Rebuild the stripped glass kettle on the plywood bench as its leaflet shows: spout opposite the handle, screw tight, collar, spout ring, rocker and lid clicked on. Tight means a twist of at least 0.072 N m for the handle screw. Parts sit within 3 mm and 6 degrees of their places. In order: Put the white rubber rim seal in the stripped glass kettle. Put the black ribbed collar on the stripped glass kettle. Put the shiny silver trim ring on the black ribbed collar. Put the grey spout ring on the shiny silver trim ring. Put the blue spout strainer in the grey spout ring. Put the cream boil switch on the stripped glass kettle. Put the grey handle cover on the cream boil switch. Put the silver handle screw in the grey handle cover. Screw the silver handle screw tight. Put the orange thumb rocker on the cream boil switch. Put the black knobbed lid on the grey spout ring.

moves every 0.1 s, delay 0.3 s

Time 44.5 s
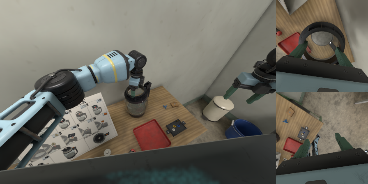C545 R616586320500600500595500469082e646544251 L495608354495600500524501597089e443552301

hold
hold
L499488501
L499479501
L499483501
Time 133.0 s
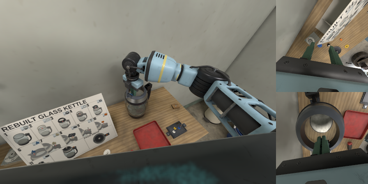C545 R494608347500600500571500430003e565557317 L363587288500600499579499439046e355544213

hold
R500500500500500500511
hold
hold
hold
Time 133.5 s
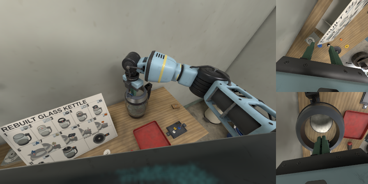C545 R494608347500600500571500430003e565557317 L363587287500600499579499439046e355544213

R500494500 L497500496
R500480500 L488499488500498500500
R504467500 L479500476500495500500
R514463498 L469505462500490500500
R528467497500499500532 L464511453500485500500
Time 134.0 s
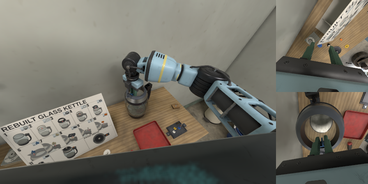C545 R494607347500600500571500430014e565557317 L363587287500600499579499439046e356544212

R545473495 L464513449500482501500
R557481494499499499500e553484492 L466514448500480501500e515497455
R563487494499498499500e557485486 L468514447500478500500e517498459
R563491493499498500500e557492482 L469515447500476500500e518498462
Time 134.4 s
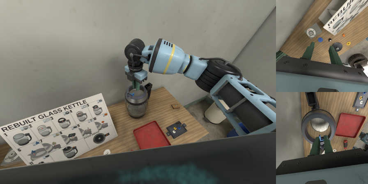C545 R503591347500600501572501430024e576549317 L349590270501600500589499454046e360542192

R563494493499498500500 L470517445499475501500e519497465
R564497493499498499500 L471518445499474501500e519498469
R564497493500497499500 L473517445500474501500e518499472
R564499493499497500500 L475519445500474501500e517500476
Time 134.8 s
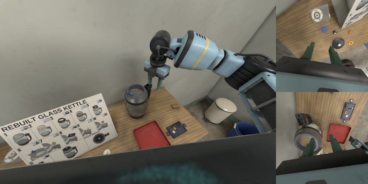C545 R526586344500600501573501432046e594545312 L337595250501600500598499481046e365541179

R563499493499498500500 L476520444500474501500e516502479
R563502493499498499500 L477522444500474501500e515504483
R563501493 L479523445500475501500e513506485
R562502493499499500500 L481526445499476500500e510508488
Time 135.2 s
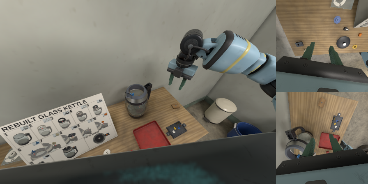C545 R556585341499600500576501435046e620545296 L324605223500600499597500525046e375541165

R557502494500499500500 L482528445500477500500
R548505495 L484532447500479501500
R534505496499499499500 L486536450499481501500
R521504498 L489540457499484501500
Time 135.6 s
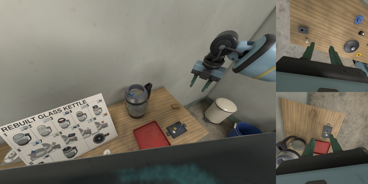C545 R580585338500600500577500437046e631545283 L317614202501600500584500555046e379543160

R509502500 L492544468500489501500
L494542479500493501500
L497532490
R500500500 L499521497
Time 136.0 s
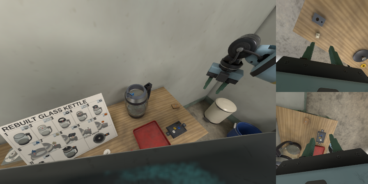C545 R596587337500600500578500438046e637546274 L311630181501600499565500576046e380550159

L500509500
L500502501
hold
hold
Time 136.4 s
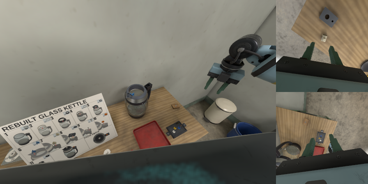C545 R597587337500600500578500438046e638546274 L310644175500600499560500580046e379558161

L499507504500502500482
L497514507500503499500
L497518507500504499500
L499518504500503500500
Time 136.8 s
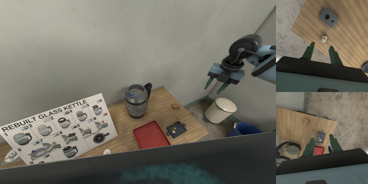C545 R597587337500600500578500438046e638546274 L310645175500600499560501580046e379558162

L500515502
L500511500
hold
L500502500
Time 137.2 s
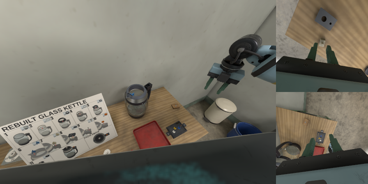C545 R597587337500600500578499438046e638546273 L309652177501600499564500577028e377563165

hold
L500500500500500500472
hold
hold
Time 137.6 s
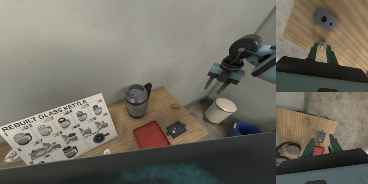C545 R597587337500600500578500438046e638546274 L309655178500600499564500577028e376564166

hold
hold
hold
hold
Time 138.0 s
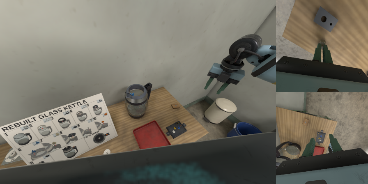C545 R597587337500600500578500438046e638546274 L309655178500600499564500577007e376564166

hold
L501484501
L503467504500501500500
L510454511500504500500e511474482
L517449520501506500500
L523451528500508499500
L528456535500509499500
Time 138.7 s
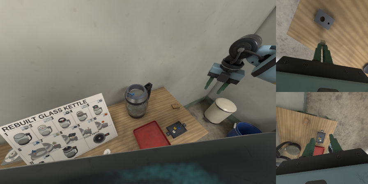C545 R597587337500600500578499438046e638546274 L310645179500600499565501576007e378560163

L533462539500509499500
L536467541501510499500
L538471542501511499500
L539474543500512499500e503490498
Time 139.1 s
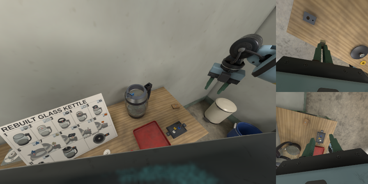C545 R597587336500600500578500438046e638546273 L320625191500600499573501568007e383547156

L540476545500512499500e499493502
L541479546500512499500e495494505
L542481546500513499500e490495509
L542482545501514499500e487497512
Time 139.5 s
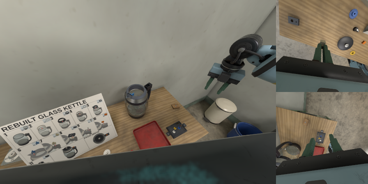C545 R597587336500600500578499438046e638546273 L338611211499600499585501553007e386539154

L543483545501514499500e483499516
L543485545500514499500e478501522
L543486545500515499500e474502528
L544487545500515499500e471503534
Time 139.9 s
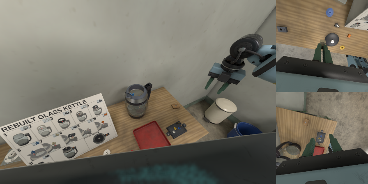C545 R597587336500600500578499438046e638546273 L356603231500600500594501535007e381537159

L544487544501515499500e470505542
L545488544501515499500e470507550
L545488544500515500500e470509559
L545489543500515500500
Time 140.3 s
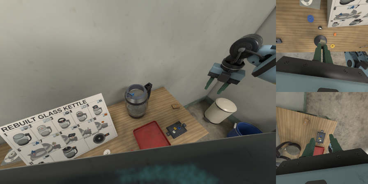C545 R597587337500600500578499438046e638546273 L374597250500600500599500514007e368539174

L546489543501515499500
L546491543500515499500
L546491543500514499500
L547491543500514500500
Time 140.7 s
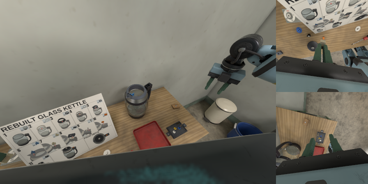C545 R597587336500600500578499438046e638546273 L391592266499600500600501494007e359541193

L548491542501514500500e511506580
L548492542501514499500e519502575
L548492542500514499500
L548493541500513500500
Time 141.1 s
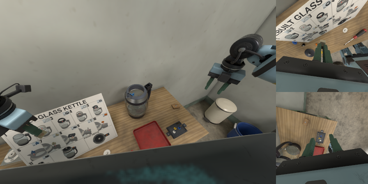C545 R597587336500600500578499438046e638546273 L411588285500600500596500473007e356547228

L548494540501513500500
L549494540501512499500e539495553
L549493540501511499500e541485547
L549493540501511500500e544484543
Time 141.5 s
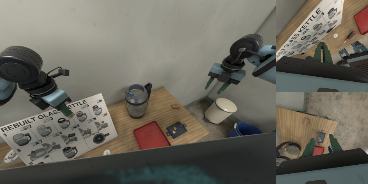C545 R597587336500600500578499438046e638546273 L431584303499600499589500454007e367548260

L550495539501511500500e548491539
L550496539500510499500e551494535
L550496539500509499500
L550497538501507500500
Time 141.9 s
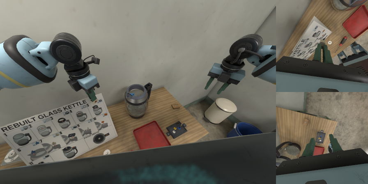C545 R597587336500600500578499438046e638546273 L452582320499600500580500440007e384543282

L547498535502505500500
L542500530501504499500
L531502522
L520504515
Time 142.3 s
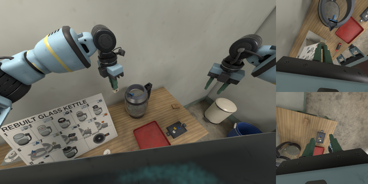C545 R597587336500600500578499438046e637546273 L476580338499600500572500430007e413541298

L509503508
hold
hold
hold
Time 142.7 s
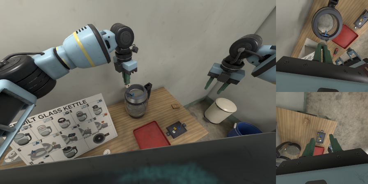C545 R597587337500600500578499438046e637546273 L486581345500600500570500429007e424540300

hold
B502496500
B505490500
R501501501 B508483500
B510476501
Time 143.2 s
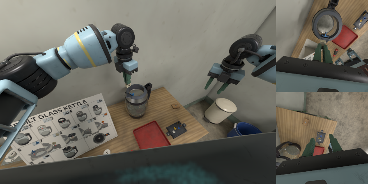C545 R597587337500600500578500438046e638546274 L486581346500600500570500429007e426541301

L502501501500500501500 B512471501
B514468501
B515466500
B515466500
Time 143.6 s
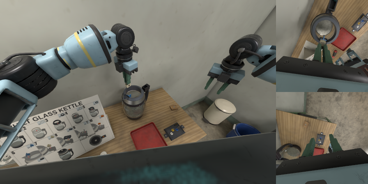C545 R597587337500600500578499438046e639546274 L486581346500600500570500429007e427541301

B514469500
B512473501
B510478501
B507484500
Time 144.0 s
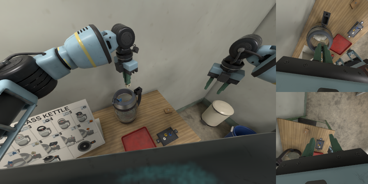C545 R596587337500600500578500438046e638546273 L486581345500600500570500429007e425541300

B504491500
hold
hold
hold
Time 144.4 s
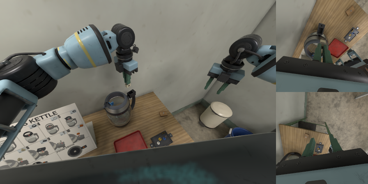C545 R596587337500600499578500438046e637546273 L486581345500600500570500429007e425541300

hold
hold
L503509508
L503519514
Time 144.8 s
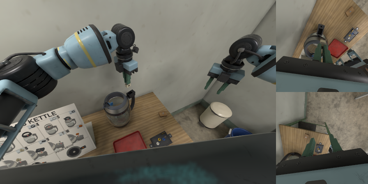C545 R597587337500600500578500438046e638546274 L486581346500600500570500429007e425541301

L503531514500499500500
L503535512
L502531507
L500521503
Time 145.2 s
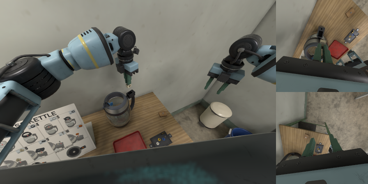C545 R596587337500600500578500438046e637546274 L486585348500600500570500429007e428543301

L500510500
L500504499
L500500500
hold
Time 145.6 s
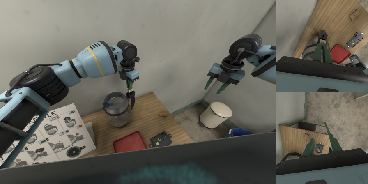C545 R596587337500600500578500438046e637546273 L487598352500600500571500429007e430550301

L500500500
L499502500500502500500
L498504500500504500500
L498505500
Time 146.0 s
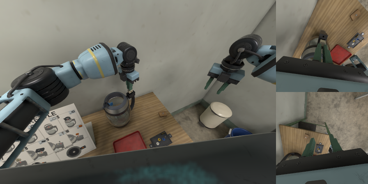C545 R596587337500600500578500438046e638546273 L487598352500600500571500429007e430550301

L499505500
L500506500
L500506500
L500505500
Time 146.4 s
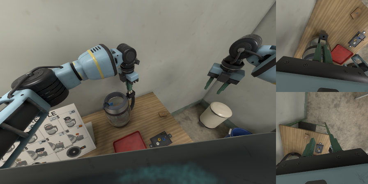C545 R596587337500600500578500438046e638546273 L487600352500600500568500427007e429551301

L500504500
L500504500
L500504500
L500504500
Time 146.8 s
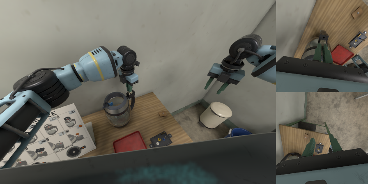C545 R596587337500600500578500438046e638546273 L486602352500600500568500427007e429552301

L500504500
L500504500
L500500500
hold
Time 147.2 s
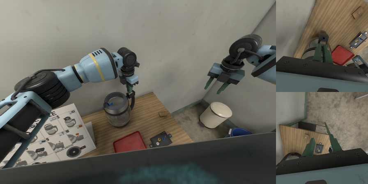C545 R596587337500600500578500438046e638546273 L487604352500600500568501427007e429553301

hold
hold
hold
hold
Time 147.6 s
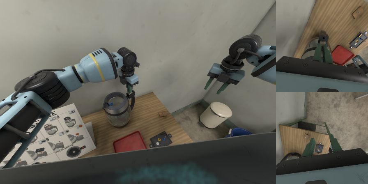C545 R596587337500600500578499438046e637546273 L487604352500600500568500427007e429553301

L499500500500500500513
hold
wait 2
L500493500
L498480499
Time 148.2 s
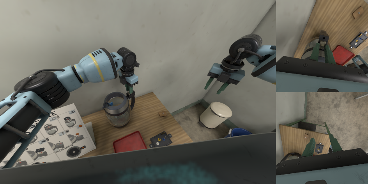C545 R596587337500600500578500438046e638546273 L486604352500600500568501427020e429553301

L488469494500501500536
L473468486
L460472480499501500500
L452479476499502500500e448491485
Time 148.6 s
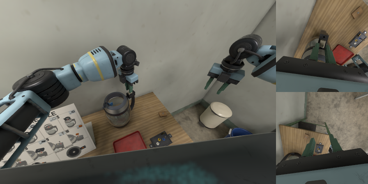C545 R596587337500600500578500438046e637546273 L485598351500600501568501427020e426549301

L448485473500503500500
L446489471500503500500
L445493470499503500500
L445495471
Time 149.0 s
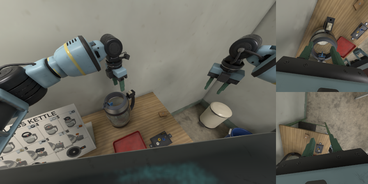C545 R596587337500600500578500438046e638546273 L471588344500600500567500426056e411546297

L445496471499503500500
L445497471499503500500e456498460
L445499471499503501500
L445499471499503501500
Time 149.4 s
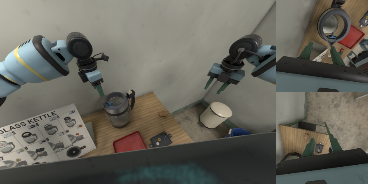C545 R596587337500600500578500438046e638546273 L448584331500600501564500423056e389547285

L445500470499503500500
L445500471499503500500
L445501471499503500500
L445501471500503500500
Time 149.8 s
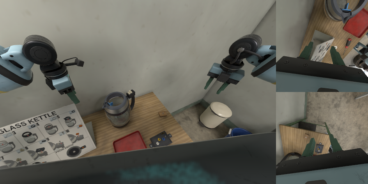C545 R596587337500600500578500438046e637546274 L422584317500600500560500420056e367547261

L446502471
L446503471500502501500
L448503473499502501500
L452504475
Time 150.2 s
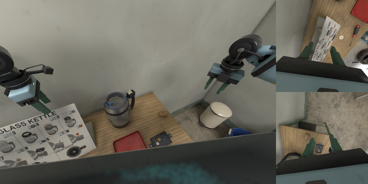C545 R596587337500600500578500438046e638546274 L398584304501600500556500417056e358547238

L462505480499501500500
L474505486
L485504492
hold
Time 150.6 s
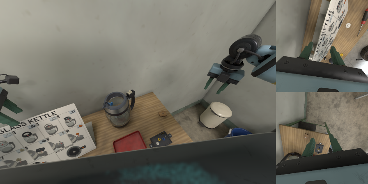C545 R596587337500600500578500438046e638546274 L377586293500600500555500416056e355545219

hold
hold
L500500500
hold
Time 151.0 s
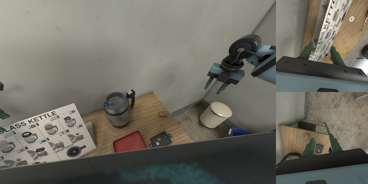C545 R596587337500600500578500438046e637546274 L372587289500600499554499416056e355545216

B499503500
B496507500
B493513500
B490518500
B488523500
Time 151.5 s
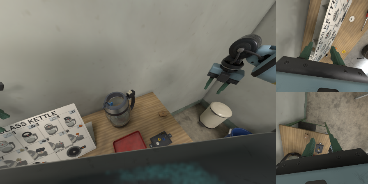C545 R596587337500600499578500438046e636546273 L371587289500600499554499416056e354545215

B486527500
B484530500
B482533500
B481535501
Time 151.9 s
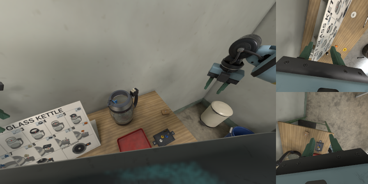C545 R596587337500600500578500438046e636546273 L372587289500600499554499416056e354545215

B480536501
B480537500
B480537500
B481536500
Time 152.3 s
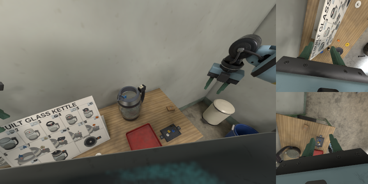C545 R596587337500600500578500438046e637546274 L372587289500600499554499416056e355545216

B482534500
B483531500
B484528500
B487525500
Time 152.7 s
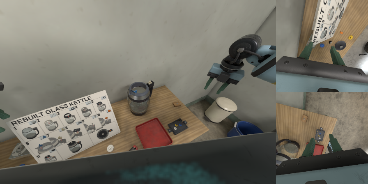C545 R596587337500600500578499438046e636546273 L372587290500600499554499416056e354545215

B489520500
B492515500
B494510500
B497505500
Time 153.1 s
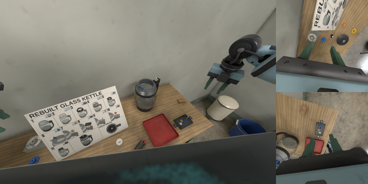C545 R596587337500600500578500438046e638546274 L372587290500600499554499416056e355545216

hold
hold
hold
hold
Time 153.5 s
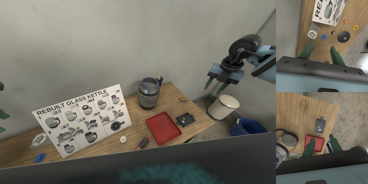C545 R596587337500600500578499438046e638546274 L372587290500600499554499416056e356545216

hold
L493501490
L485502479
L476507465
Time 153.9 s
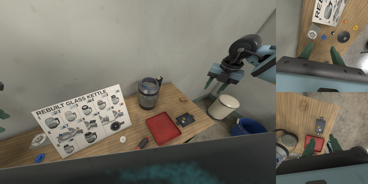C545 R596587337500600500578500438046e637546274 L372587289500600499554499416056e355545216

L470513456
L467517452
L467519452e515491451
L467520452e517493456
